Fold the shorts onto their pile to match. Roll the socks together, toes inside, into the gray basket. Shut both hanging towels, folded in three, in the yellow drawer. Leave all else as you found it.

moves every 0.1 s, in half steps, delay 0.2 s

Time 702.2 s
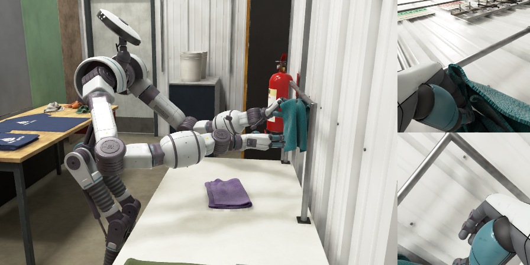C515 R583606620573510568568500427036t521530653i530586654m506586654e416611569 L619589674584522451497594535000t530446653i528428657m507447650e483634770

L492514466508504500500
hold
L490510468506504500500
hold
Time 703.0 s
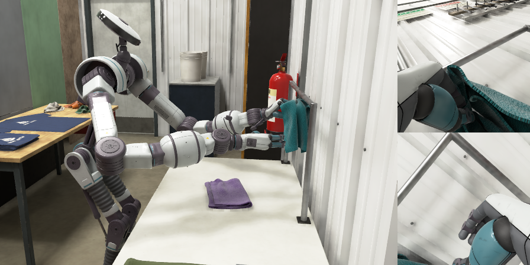C515 R583605621573510568568500427036t521530653i530586654m506586654e416611569 L619590673585522452497593536000t529445653i528428657m507447650e483634769

L489516452
L487518450
hold
hold
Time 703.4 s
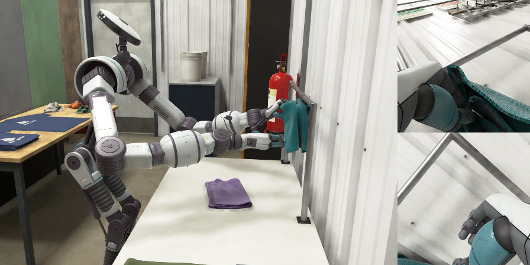C515 R583605621573510568568500427036t521530653i530586654m506586654e416611569 L619591673585522452497593536000t529445653i527428657m507447650e482635768

hold
hold
L489516450
L487518446
L487520442
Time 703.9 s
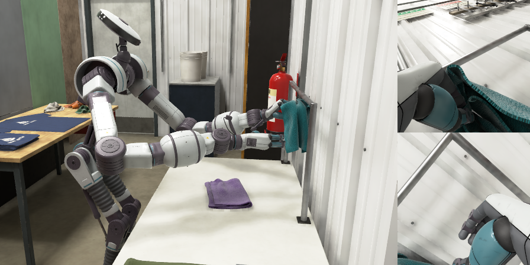C515 R583605621573510568568500427036t521530653i530586654m506586654e416611569 L619591672585521452496593535000t529445653i527428657m507447650e482635766

L485522440
hold
hold
hold
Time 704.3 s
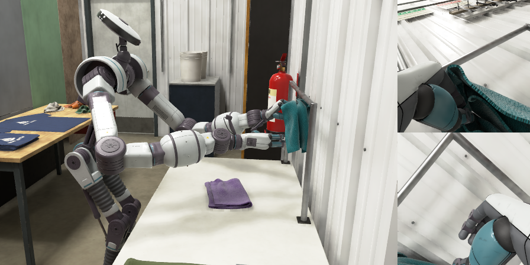C515 R583605622573510568568500427036t521530653i530586654m506586654e417611569 L620591672585521452496594535000t528445653i526428657m507447650e481636764

hold
hold
hold
hold
hold
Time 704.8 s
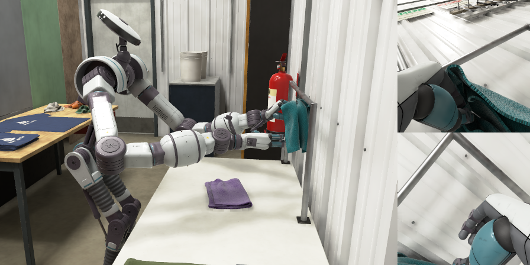C515 R583605622573510568568500427036t521530653i530586654m506586654e417611569 L619591672585521453496594534000t528445653i526428657m507447650e481636764

hold
hold
hold
hold
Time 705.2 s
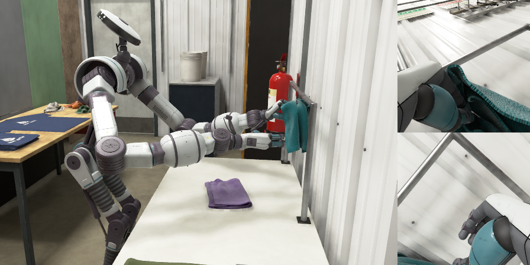C515 R583605622573510568568500427036t521530653i530586654m506586654e417611569 L619591672585521453496594534000t528445653i526428657m507447650e481636764

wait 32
L483520450510514498500
L477520456512520498500
L473520460512526500500
L473520466512528500500
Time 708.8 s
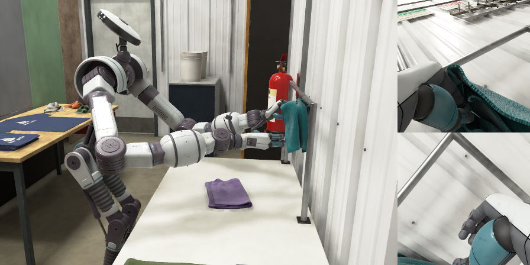C515 R583605621573510568568500427036t521530653i530586654m506586654e417611569 L619591672584520450497594534000t528445653i526427657m507447650e481636764

L468522470510532500500
L466522472512536498500e519476540
L462518473512538498500e521474536
L460520473512540496500e524470532
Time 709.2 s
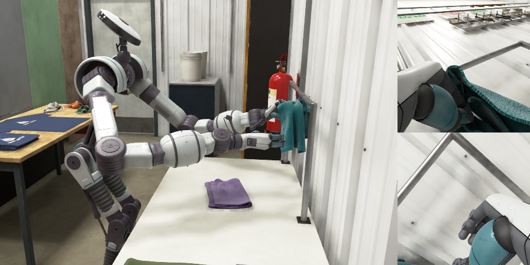C515 R583605621573510568568500427036t521530653i530586654m506586654e416611569 L616592674576521439503594535000t528445653i526427657m507447649e484633774

L458520475510538496500
L456520475510538496500
L454518471512536498500
L454518469512534496500
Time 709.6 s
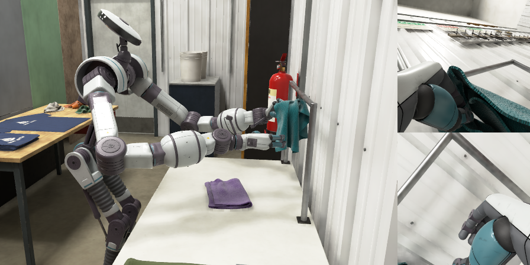C515 R583606621573510568568500427036t521530653i530586654m506586654e416611569 L612592677562521425511593535000t528444653i525427657m507447649e487629780

L454518467512530496500
L454520465510528494500
L460518463510522494500
hold
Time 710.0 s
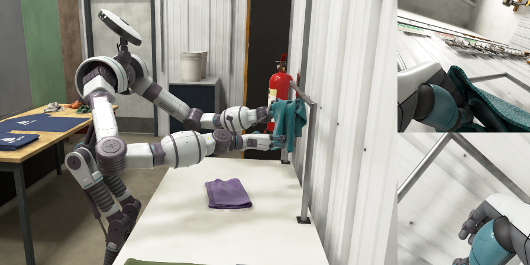C515 R583606621573510568568500427036t521530653i530586654m506586654e416611569 L609592680550522416515593534000t528444653i525426657m507447649e491624784

hold
hold
hold
hold
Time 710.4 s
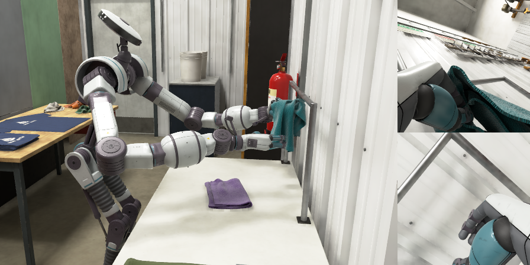C515 R583606621573510568568500427036t521530653i530586654m506586654e416611569 L609592680547522414516593532000t528444653i524426657m507447649e492622784

L465524462518512490500
L466528470524514488500
L468530478530516486500
L470534482532518486500
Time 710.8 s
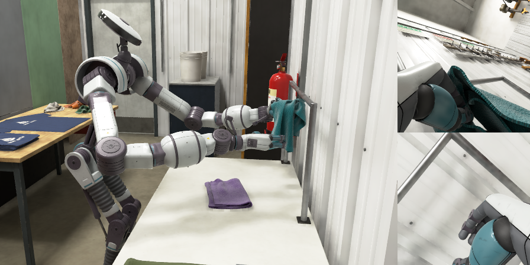C515 R583606621573510568568500427036t521530653i530586654m506586654e416611569 L609592681546524415518592535000t528444653i524426657m507447649e492622785

L472536488536520484500
L472542492540520485500
L472544494540520485500
L472544492538520486500
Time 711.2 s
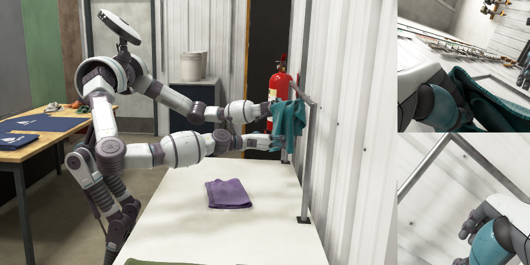C515 R583606620573510567568500426036t521530653i530586654m506586654e416611569 L609594684543534416525584547000t528443653i524426657m507447649e496615790

L474546490534518488500
L472546486530518488500
L470546482
hold
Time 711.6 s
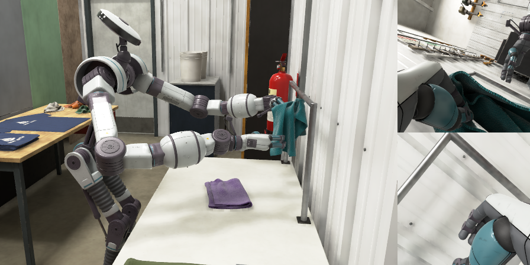C515 R583606620573510567568500426036t521530653i530586654m506586654e416611569 L610596689542545421533574559000t529442652i523425657m507447649e500606795

hold
L468542474514512496500
hold
hold
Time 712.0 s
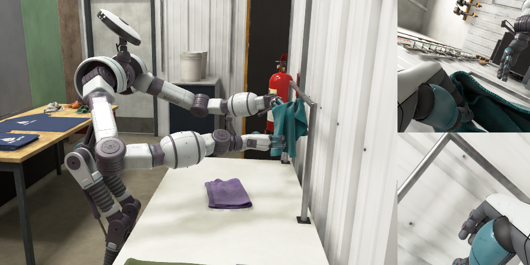C515 R583606620573510567568500426036t521530653i530586654m506586654e416611569 L610597690541546422534572561000t529442652i523424657m507447649e501604795

L472544476518510492500
L478546478522506486500
L482548480524504482500
L484550482524504480500
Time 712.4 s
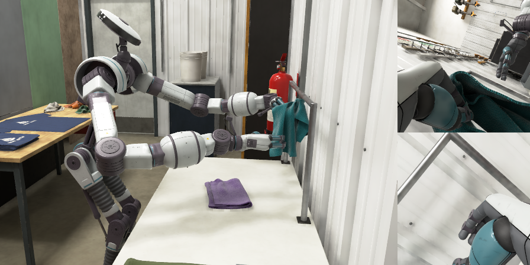C515 R583606620573510568568500427036t521530653i530586654m506586654e416611569 L611597690543547423535570562000t529442652i523424657m507447649e501603796

L488552484526502478500
L492554484528500478500
L496556488530498476500
L498556490530498476500
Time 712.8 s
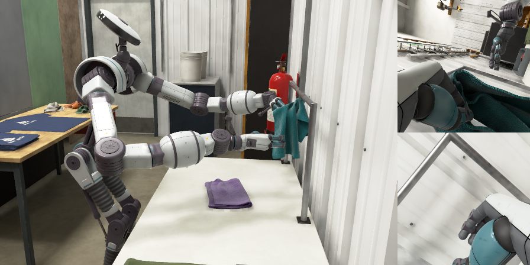C515 R582606620573510567568500426036t521530653i530586654m506586654e416611569 L613598691553548430539559570000t529442652i523424657m507447650e501602798

L500558490530498480500
L500558490528500482500
L500558490524500486500
L498558492522500488500
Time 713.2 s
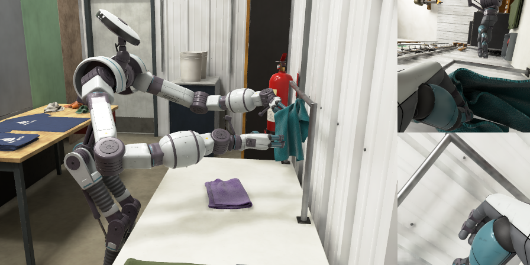C515 R582605620573509567568500426036t521530653i530586654m506586654e416611569 L616599692564548440541545579000t529442652i524425657m507447650e501601801

L496556490
hold
hold
hold
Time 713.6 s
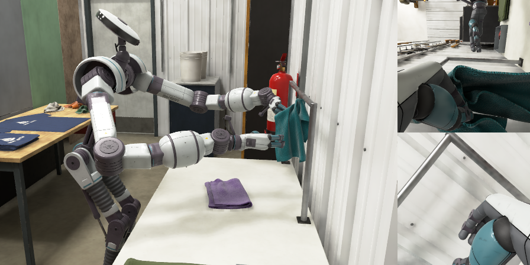C515 R582605620573509567568500426036t521530653i530586654m506586654e416611569 L618600693570546445541537583000t529442652i524425657m507447650e501600803

hold
L496554492520504496500
L500554496526504492500
L506554500532502488500
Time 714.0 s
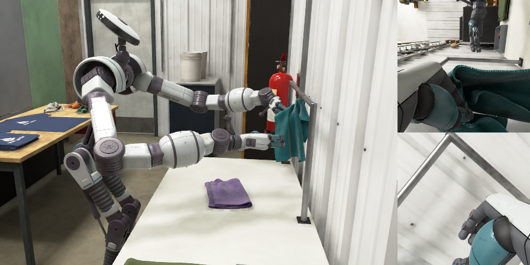C515 R582605620573509568568500427036t521530653i530586654m506586654e416611569 L618600693570546445542537583000t529442652i524425657m507447650e501600803

L510554504534502484500
L512554506536500482500
L514556510536500484500
L514556510534500486500
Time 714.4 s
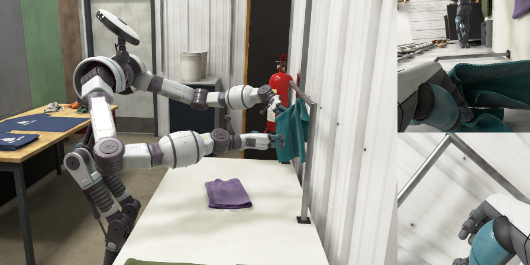C515 R582605620573509567568500426036t521530653i530586654m506586654e416611569 L621600695576544452543521588000t529442652i524425657m507447649e502596805

L512556508530500490500
L506556504
L504556502
hold
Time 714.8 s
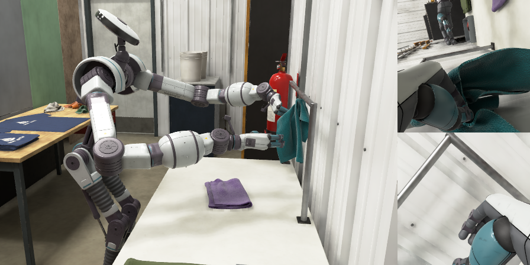C515 R581605619573509567568500426036t521530653i530586654m506586654e416611569 L623600697582541460542504591000t529442652i524425657m507447649e503592807

hold
hold
hold
hold
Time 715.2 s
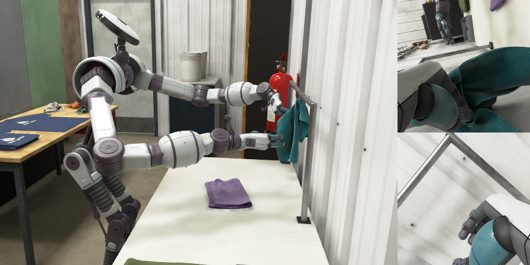C515 R581605620573509568568500426036t521530653i530586654m506586654e416611569 L624600697582541460542504591000t529442652i524425657m507447649e503591807

hold
R514508508500498502500 L502554502516502504500
R522510520498498502500 L502552504
R526510528498498502500 L504548504518502502500
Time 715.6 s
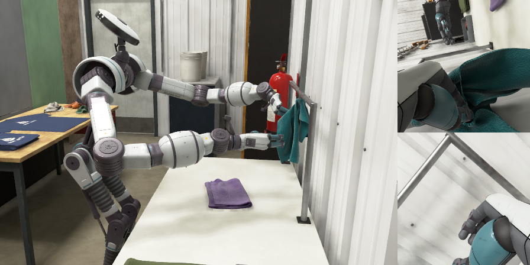C515 R581605620573509568568500427036t521530653i530586654m506586654e416611569 L624600697582541460542504591000t529442652i524425657m507447649e503591807

R528514532498498504500e528494506 L504546506518502502500
R530510534498496504500e532488506 L504542506520502504500
R534510538496496504500e536490510 L502538508520502504500
R535512544496496504500e538494514 L504536508522502502500
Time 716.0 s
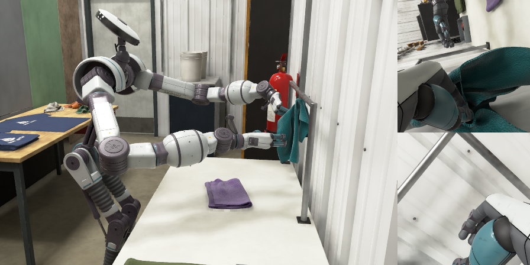C515 R585606625572511569569500428036t521530653i530586654m506586654e420611570 L624599698583542462542500591000t530442652i525425657m507447649e504589808

R535514546496496506500 L504534510520502502500
R535512548496496506500 L504530510520502504500
R535512548496496504500 L504526512520502504500
R535514546496496504500 L504524510520502502500
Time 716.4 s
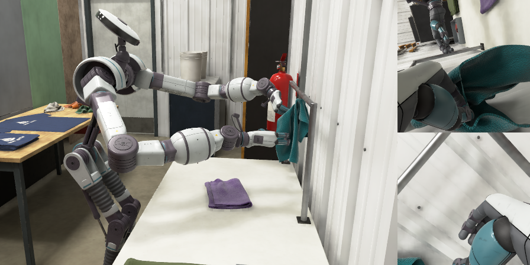C515 R591607634569515571571500430036t521530653i530586654m506586654e428609573 L624597699583544465542493590000t530442652i526425657m507447649e505585808

R533512542496498504500 L504524510518502502500
R530508538496498504500 L504522508516500502500
R524510534498498504500e530488512 L502522510514500502500
R522510530498498504500e526486510 L502522508512500502500
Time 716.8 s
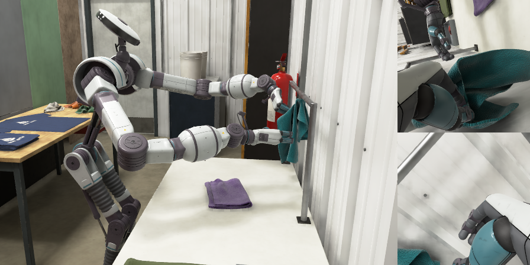C515 R597608644567518572573500432036t521530653i530586654m506586654e436609577 L624596700583546468542486589000t531442652i527426658m507447649e506581809

R520508526498498502500e522492510 L502520508512502502500
R514508516498498502500e514498508
hold
hold
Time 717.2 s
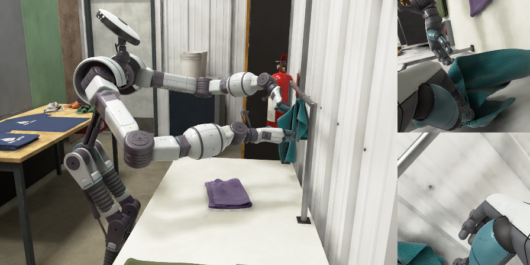C515 R601609650566520573574500433036t521530653i530586654m506586654e442607579 L624595701583547470542481589000t531442652i527426658m507447649e506578809

hold
hold
hold
hold
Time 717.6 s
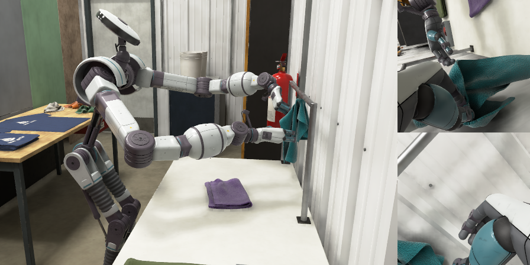C515 R601609650565520573574500433036t521530653i530586654m506586654e442607580 L624595701583547470542481589000t531442652i527426658m507447649e506578809

R506508502
R506510502
hold
hold
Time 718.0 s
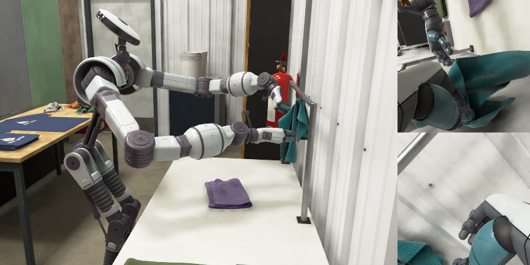C515 R601609650565521573574500433036t521530653i530586654m506586654e442607580 L624595701583547470542481589000t531442652i527426658m507447649e506578809

hold
hold
hold
hold
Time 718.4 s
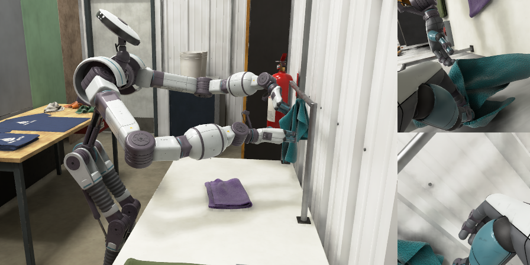C515 R601610650565521573574500433036t521530653i530586654m506586654e443607580 L624595701583547470542481589000t531442652i527426658m507447649e506578809

hold
hold
hold
hold
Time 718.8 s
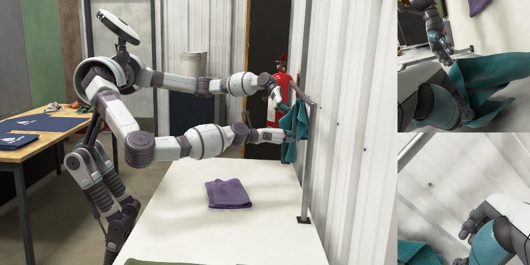C515 R601610650565521573574500433036t521530653i530586654m506586654e443607580 L624595701583547470542481589000t531442652i527426658m507447649e506578809

hold
R510508504500498500500t500495500i500505500m500505500
R518514508500496500500t500492500i500508500m500508500
R522518510500494500500t500489500i500511500m500510500
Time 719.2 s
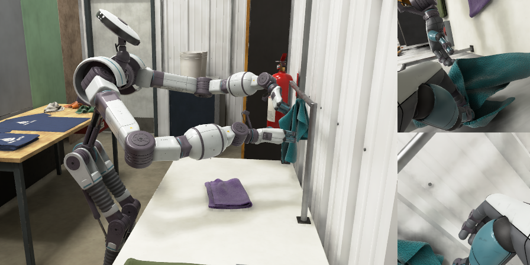C515 R601610650565521573574500433036t521530653i530586654m506586654e443607580 L624595701583547470542481589000t531442652i527426658m507447649e506578809

R524518510500494500500t500491500i500509500m500509500
R524516512500492502500
R526518516500492502500
R526518516500492500500
